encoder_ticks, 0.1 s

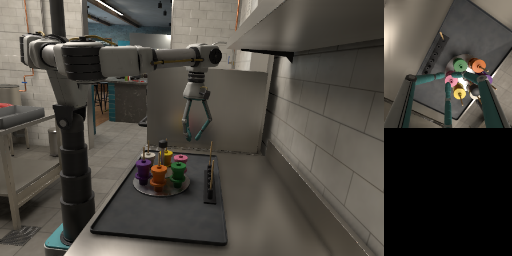R joints 86 43 -79 79 -94 97 34, 594 -210 202, -1 1 -100, -100 -2 1, 22, tips 0 -17 199, 15 9 200, -15 9 200. Torso joints 454. Base. Camera 639 -1026 462, -6 96 -26, 100 8 6
3024,2536,1145,2948,973,3150,2440,22,0,-17,199,15,9,200,-15,9,200,454,0,0,2048

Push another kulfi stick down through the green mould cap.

3034,2531,1128,2824,965,3128,2322,22,0,-17,199,15,9,200,-15,9,200,449,0,0,2048
